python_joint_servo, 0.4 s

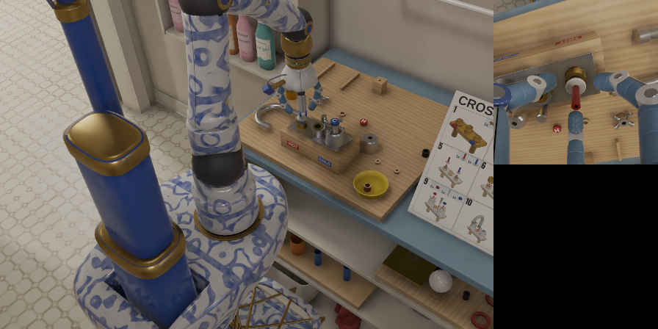R joints -43 8 -38 128 6 46 -43, 390 41 873, 1 0 -100, 73 69 1, 46, tips 0 -31 146, 26 15 147, -28 16 146. Torso joints 432. Base. Camera -485 -652 1799, 49 52 -70, 65 -76 -10
arm.servo_j([-0.754, 0.133, -0.667, 2.233, 0.113, 0.798, -0.745])
arm.gripper.move(0.046)
arm.move_thumb(0.000, -0.031, 0.146)
arm.move_index(0.026, 0.015, 0.147)
arm.move_middle(-0.028, 0.016, 0.146)
torso.move(0.432)
base.move(0.000, 0.000, 0.000)

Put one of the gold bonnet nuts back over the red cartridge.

arm.gripper.move(0.058)
arm.move_thumb(0.000, -0.037, 0.146)
arm.move_index(0.032, 0.018, 0.147)
arm.move_middle(-0.032, 0.018, 0.146)
